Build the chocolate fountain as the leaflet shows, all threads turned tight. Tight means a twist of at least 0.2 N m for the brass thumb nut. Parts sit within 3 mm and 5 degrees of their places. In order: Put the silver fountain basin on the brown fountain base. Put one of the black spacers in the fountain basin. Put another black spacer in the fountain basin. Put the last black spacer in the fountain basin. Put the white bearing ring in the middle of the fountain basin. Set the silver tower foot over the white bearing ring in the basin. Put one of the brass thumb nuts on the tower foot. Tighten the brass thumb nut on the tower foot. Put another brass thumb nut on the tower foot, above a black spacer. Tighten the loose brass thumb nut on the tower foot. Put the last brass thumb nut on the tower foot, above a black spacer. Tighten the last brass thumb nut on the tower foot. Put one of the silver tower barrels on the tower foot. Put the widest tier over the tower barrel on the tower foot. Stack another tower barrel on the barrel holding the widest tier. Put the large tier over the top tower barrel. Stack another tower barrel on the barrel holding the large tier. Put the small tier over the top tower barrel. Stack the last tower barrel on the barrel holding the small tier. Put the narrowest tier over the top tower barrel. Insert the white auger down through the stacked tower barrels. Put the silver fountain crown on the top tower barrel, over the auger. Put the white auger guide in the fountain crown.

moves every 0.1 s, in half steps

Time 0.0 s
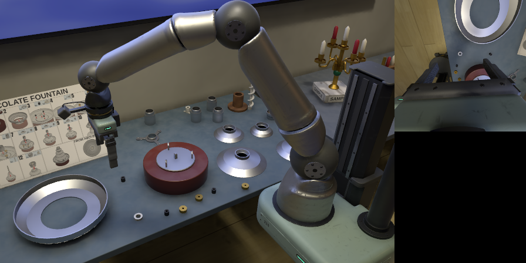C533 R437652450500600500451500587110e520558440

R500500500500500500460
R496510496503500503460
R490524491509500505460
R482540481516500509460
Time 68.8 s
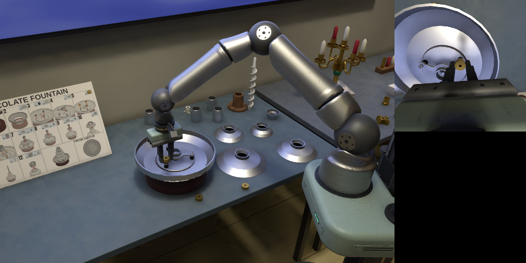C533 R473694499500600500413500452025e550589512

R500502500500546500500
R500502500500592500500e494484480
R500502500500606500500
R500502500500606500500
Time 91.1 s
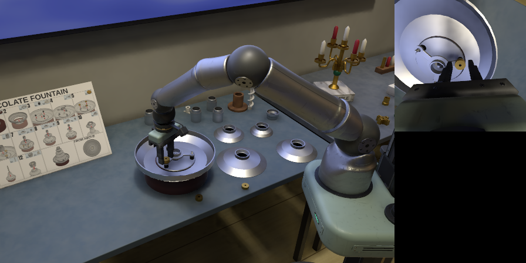C533 R473694499500600499440500420038e529585449

R500502500
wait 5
R500502500
hold
hold
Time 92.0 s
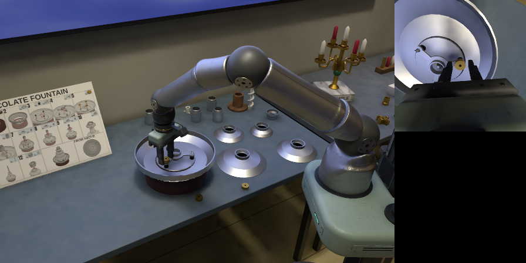C533 R473694499500600499440500420038e529586449

hold
R500500500500456500500
R500500500500414500500
R500498500500400500500
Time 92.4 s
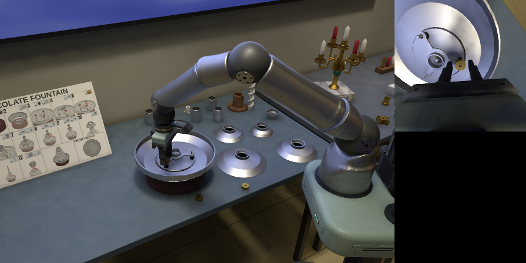C533 R473694499501600500478500403038e530584452

R500500500500398500500
R500500500500398500500
R500500500500398502500
R500500500500400500500
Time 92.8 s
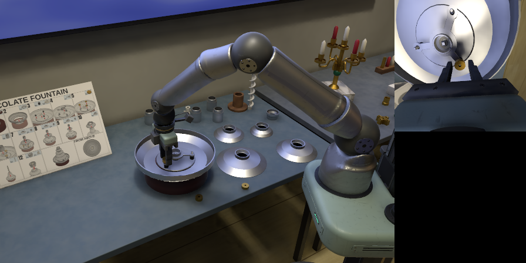C533 R473695499500600500553500415038e533581458

R500498502500400500500
R500500500498398500500
R502500500500398500500
R500500500500398500500
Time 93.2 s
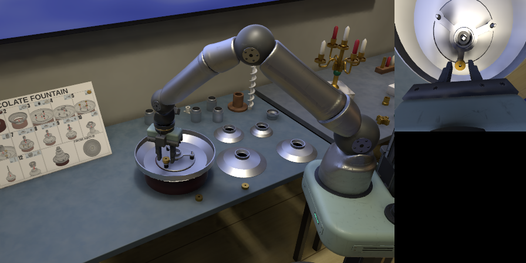C533 R473694499500600501598500478038e535578466

R500500498500398500500
R500500500500400500500
R500500500500400500500
R500500500500398500500
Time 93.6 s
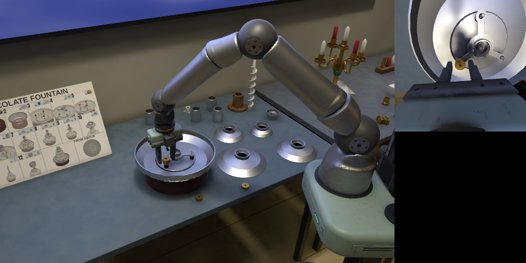C533 R473695499500600501585500553038e538577473

R500500500500398500500
R500500500500400500500
R500500500500400500500
R500500500500398498500
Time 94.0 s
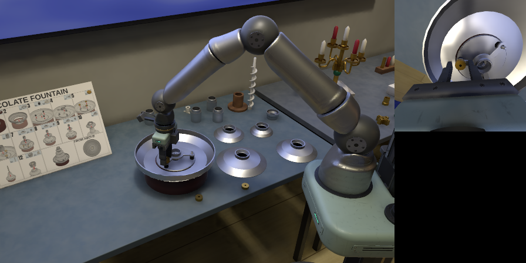C533 R473694499499600500522500598038e540577481

R500500500500398498500
R500500500498398500500
R500500502498400500500
R500500500500400500500
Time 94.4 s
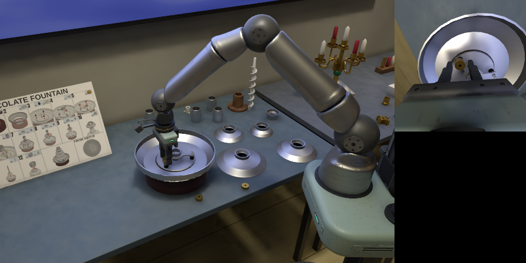C533 R473694499500600500447500585038e542578488

R500500498500398500500e512510541
R500500500500398500500
R500500502500398502500
R500502500500400500500
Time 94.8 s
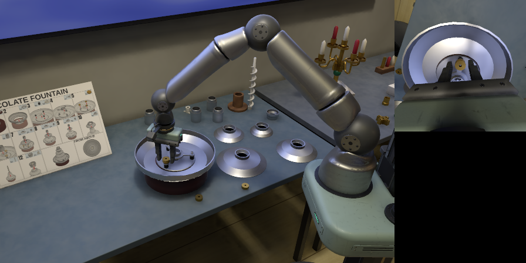C533 R473694499500600500402500522038e545580497

R500500500500400500500
R500500500500398500500
R502500500500398500500
R500500500500400500500
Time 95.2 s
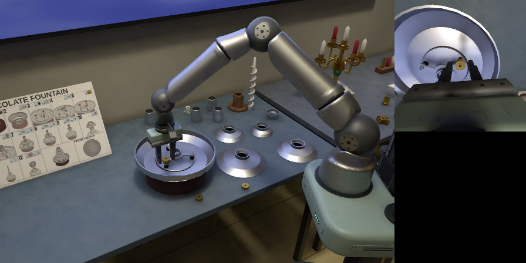C533 R473694499500600500415500447038e547584504

R500500500500406500500
R500500500498442500500
hold
R500502500500498500500
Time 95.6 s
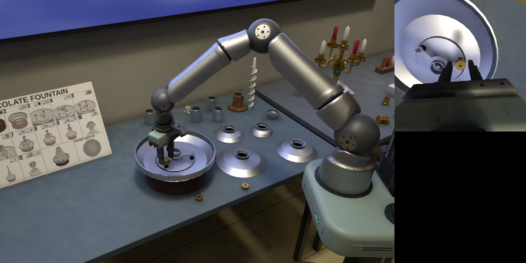C533 R473694499501600499439500420038e548586508

hold
R500500500500500500474
hold
hold
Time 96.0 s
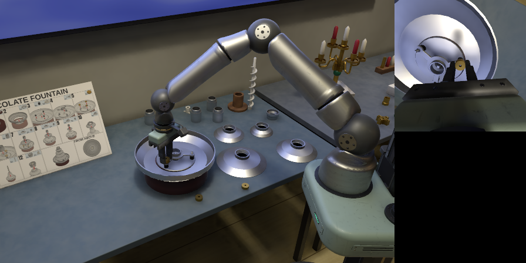C533 R473694499501600500440500420023e548586508

hold
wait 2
R500500500500544500500
R500500500500588500500
R500500500500600500500
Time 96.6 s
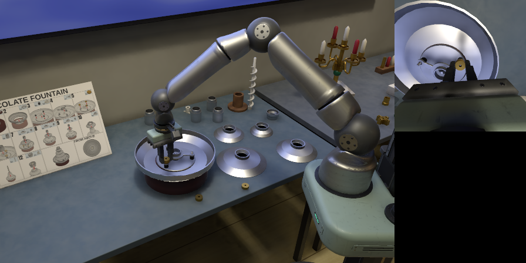C533 R473694499500600499412500453023e547584505

R500500500500600500500
R500500500502600500500
R500500500502600500500e491486472
R500500500500600500500
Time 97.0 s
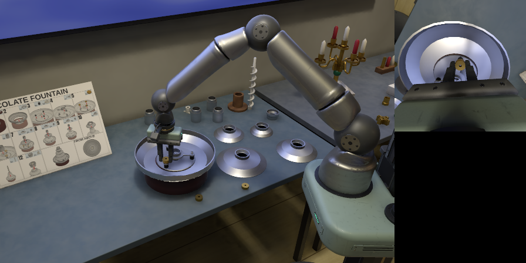C533 R473694499500600499402500518023e545581498

R500500500500600500500
R500500500500600500500
R500500500500600500500
R500500500500600498500
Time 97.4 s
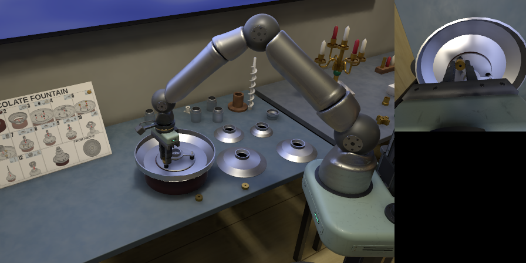C533 R473695499499600500451500587023e543578491

R502500500500600498500
R502500500500600500500
R502500500500600500500
R502498500500600500500
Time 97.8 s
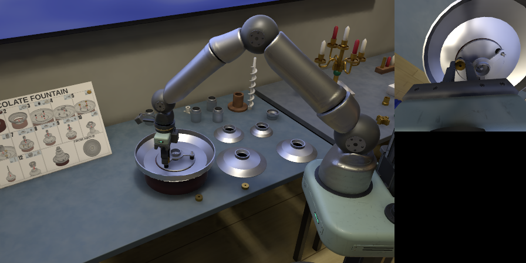C533 R473695499499600500526500597023e541577483

R502498500500600498500
R502498500500600498500
R500498498500600500500
R500498498500600500500
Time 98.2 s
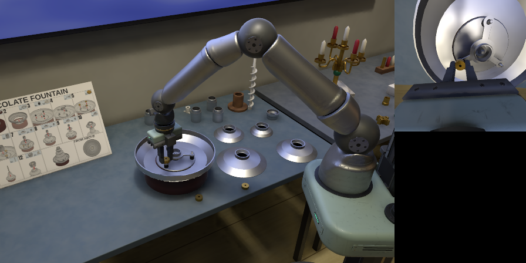C533 R473695499500600500586500551023e538577475

R500498498500600500500
R500498498500600500500
R500498498500600500500
R500498498500600500500
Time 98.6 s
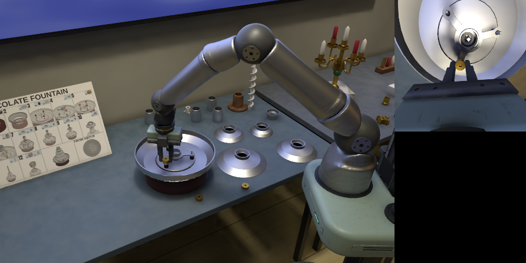C533 R473695499500600500597500476023e535578467

R500498498500600500500
R500498498500600500500
R500498498500598500500
R500498498500580500500e494508480
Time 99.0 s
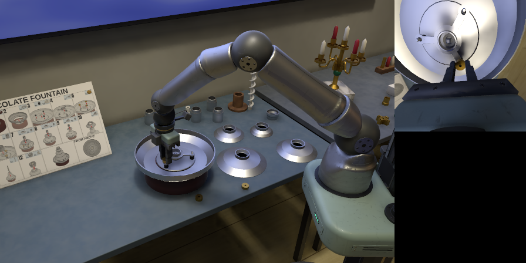C533 R473695499500600500555500417023e533580460

R500498500500562500500
R500498500500556500500
R500498500500554500500
R500498500500554500500
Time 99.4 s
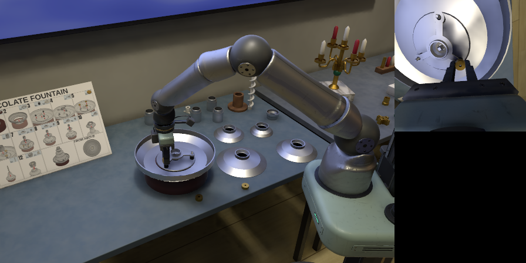C533 R473695499500600500515500401023e532582456

R500498500500550500500
R500498500500530500500
R500498500500510500500
hold
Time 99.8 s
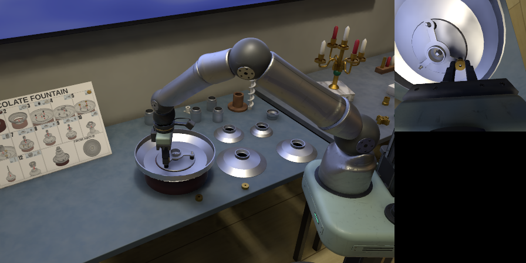C533 R473695499500600500497500400023e531583454

R500498500500502500500
R500498500500506500500
R500498500500520500500
R500498500500532500500
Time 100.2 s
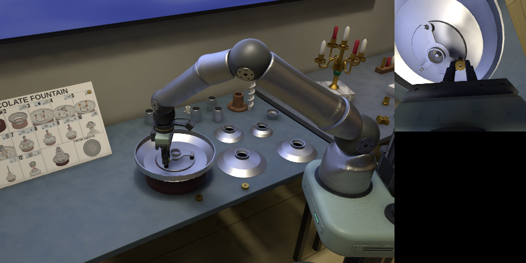C533 R473695499500600500488500401023e531583453

R500498500500524500500
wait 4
R500496500
hold
hold
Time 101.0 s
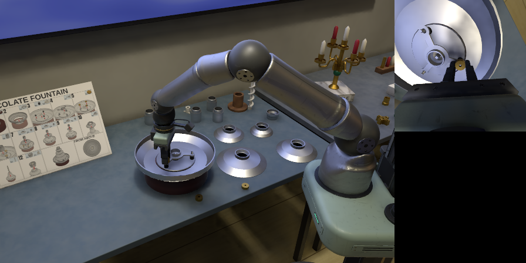C533 R473695499500600500481500402023e530584453

R500496500500518500500
R500496500500534500500
R500496500500526500500
hold
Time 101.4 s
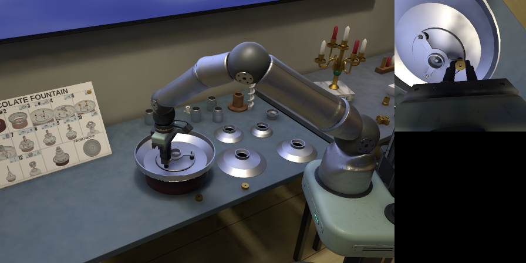C533 R473695499500600500467500406023e530584451

hold
R500496500500504500514
hold
hold
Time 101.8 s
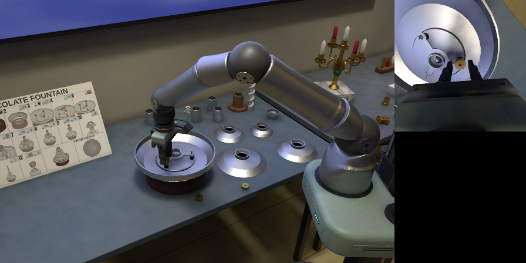C533 R473694499500600500465500406037e530584451

hold
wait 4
R500502500
hold
hold
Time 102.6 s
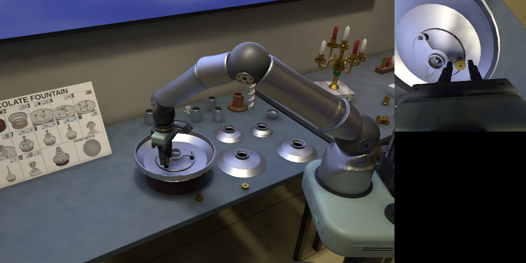C533 R473694499500600500465500406037e530584451

R500500500
hold
R500496500500500500510
R500480500500498500500
R504462499500494500500
R519458498500474500500
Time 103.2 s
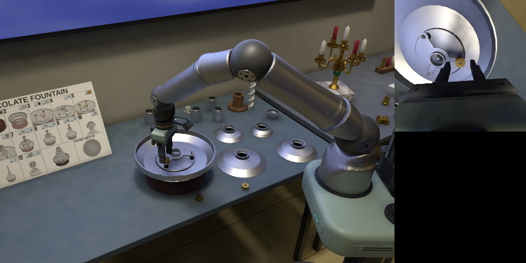C533 R474690499500600500467500406047e532582451

R533462498500452500500
R544478496500438500500
R548492495500432500500
R548498495500430500500
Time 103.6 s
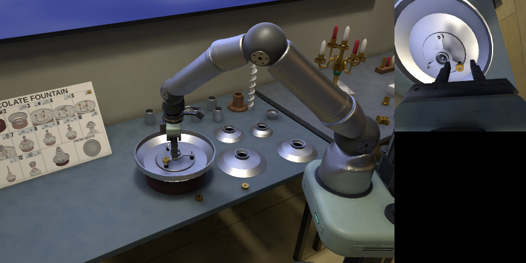C533 R483685498500600500511500401047e539572453

R548500495500430500500
R547500497500432498500
R547498497500432498500
R548498495500430500500
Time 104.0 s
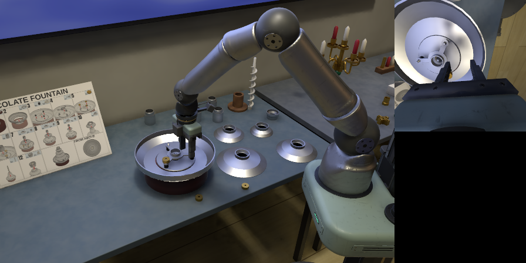C533 R493685497500600501560500420047e547565457

R548500495498430500500
R548500495498430500500
R548500495500430500500
R548500495500430500500
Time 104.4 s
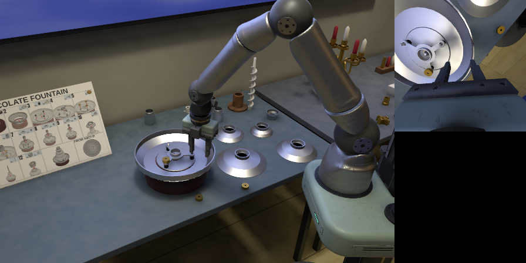C533 R504685496500600500593500463047e555559462

R547500497500432498500
R547500497500432498500
R548500495500430500500
R548500495500430500500
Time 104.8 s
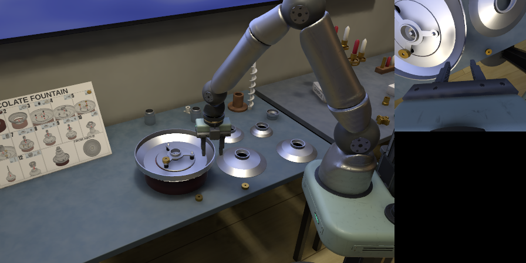C533 R514685496500600501599500516047e563555466

R548502495500430500500
R548516495500432500500
R547530497500432498500
R547544497500430498500
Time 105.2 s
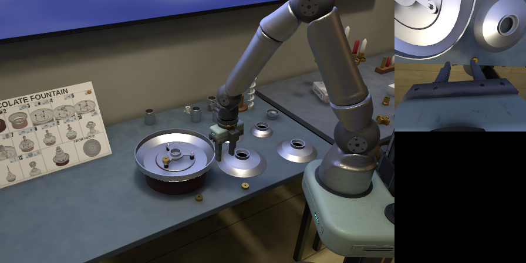C533 R524687495499600501581500559047e568553471

R548552495498430500500
R548556495498430500500
R547556497500432500500
R546554495500434500500
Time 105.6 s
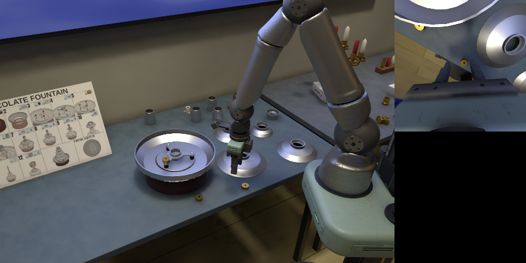C533 R536700494500600500533500594047e564557480

R544554496500438500500
R533548496500452500500
R523536498500468500500
R513520498500484500500
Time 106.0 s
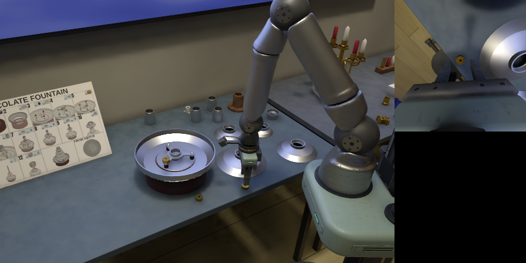C533 R543711493500600500495500600047e559563487

hold
R500500500
hold
hold
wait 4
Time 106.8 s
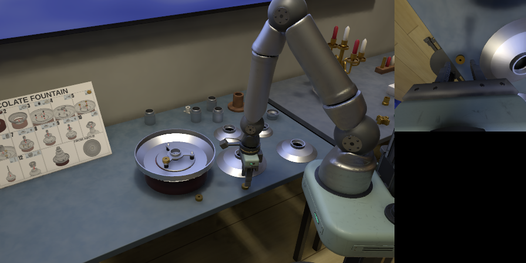C533 R544712493500600500494500600047e558564487

R500518500502500500500
R500536500
R500538500
R500530502
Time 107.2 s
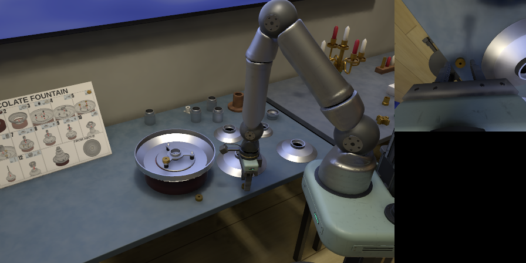C533 R544718493500600500494500600047e552569488

R500516500
R500506500
hold
hold
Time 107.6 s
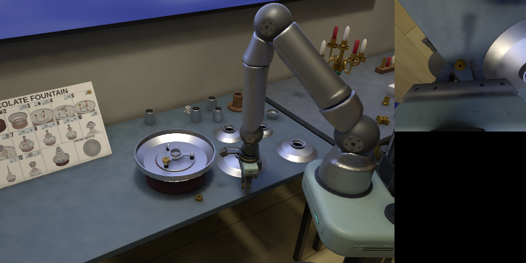C533 R544720493500600500494500600047e550571488

R500500500500500500464
hold
hold
hold
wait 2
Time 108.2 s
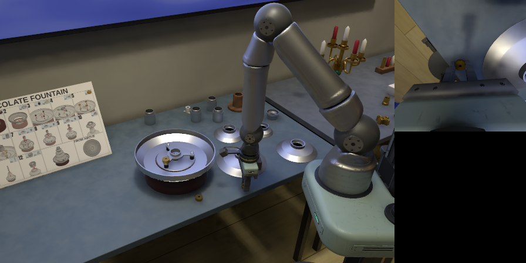C533 R544720493500600500494500600023e550571488

R498478502500496500500
R493456503500492500500
R478434508500476500500
R463422513500460498500
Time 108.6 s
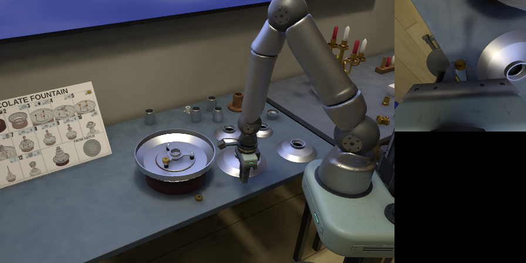C533 R540709494500600501480499598023e558563487

R451414521500446500500
R444414524500436500500
R440416525500432500500
R438424522500432500500
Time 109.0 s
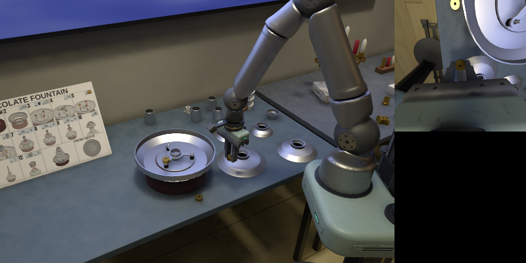C533 R528690499500600501436499577023e574555487

R438446524498432500500
R438470524498430500500
R436488524500430500500e489526547
R438496524502430500500e482532549
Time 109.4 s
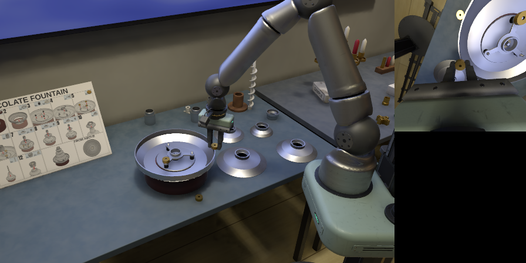C533 R514683505500600500406500533023e575557495

R438502524500430502500e478534547
R438504524500430502500
R440508525500432500500
R443514521500436500500
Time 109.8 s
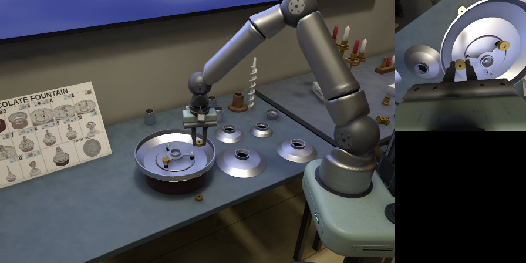C533 R501685510500600500402500481023e570566505

R458524514500454502500
R478530508500474502500
R491522504502488500500
R498508502
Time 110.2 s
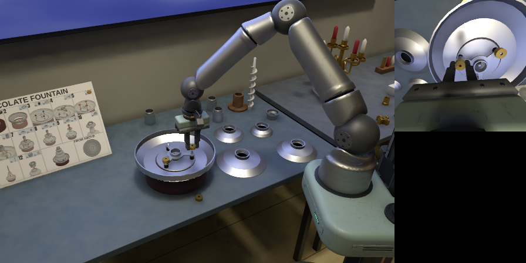C533 R496690512500600500407500463023e565573510

hold
hold
R500500500
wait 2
R500508500
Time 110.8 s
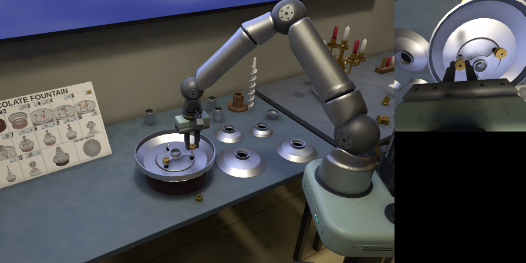C533 R496690512500600500407500463023e565573510

R500518500
R500522500
R500520500
hold
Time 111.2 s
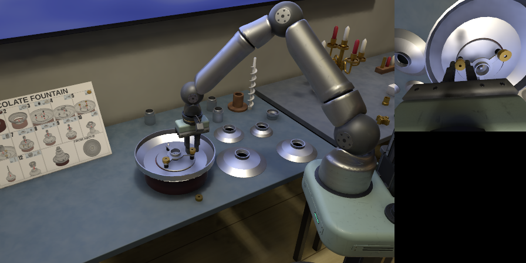C533 R496694512500600500407500463023e563575511

R500504500
hold
hold
R500502500500544500500
R500502500500588502500
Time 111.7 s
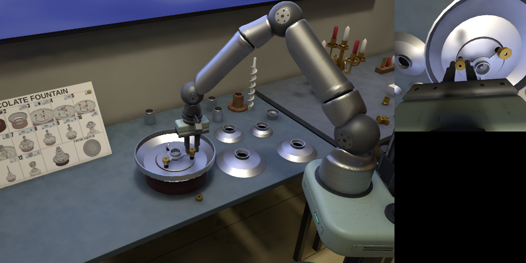C533 R496694512500600500403500476023e563574509

R500502498500602502500
R500502500500604502500
R500502500500604502500
R500502500500604500500
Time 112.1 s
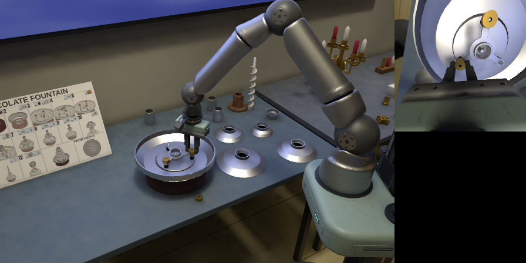C533 R496694512499600500415499552023e559571501

R498502500500604500500
R498502500500602502500
R498502500500602502500
R498502500500604500500
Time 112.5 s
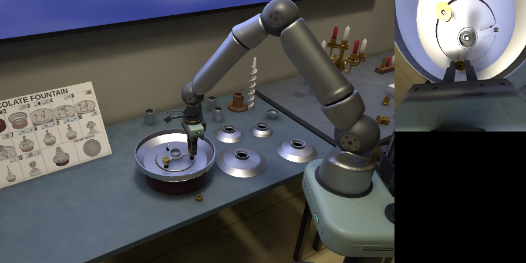C533 R496694512499600501478499597023e555569493

R498502500500604500500e485498471
R500502500500602502500
R500502500500602502500
R500502500500602500500
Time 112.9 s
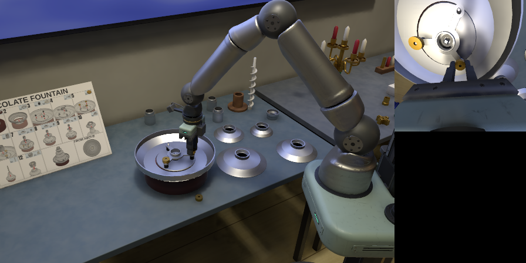C533 R496694512500600501554500584023e551568486

R500502500500602500500
R500502500500604502500
R500502500500604500500
R500502500500602500500
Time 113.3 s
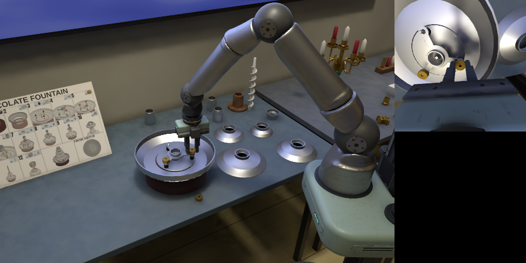C533 R496694512500600501598500520023e547569478

R500502500500604502500
R500500500500604500500
R500500500500602500500
R500500500502602500500
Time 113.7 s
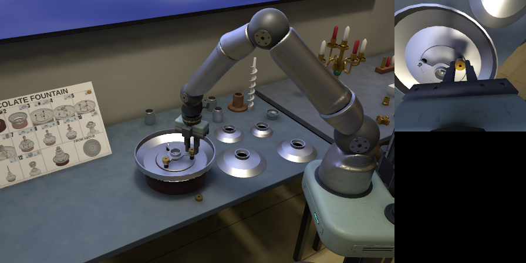C533 R496694512500600500583500444023e543570471

R500500500500602500500
R500500500500602500500
R500500500500602500500e485510471
R500500500500604500500
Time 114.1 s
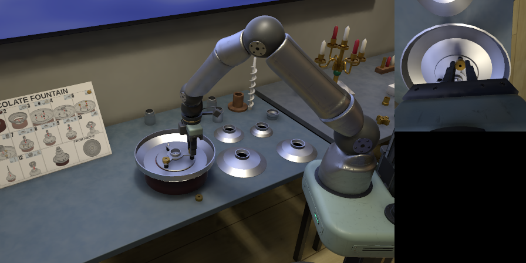C533 R496694512501600500528500404023e540573464

R500500500500604500500
R500500500502602500500
R500500500500602500500
R500500500500596500500
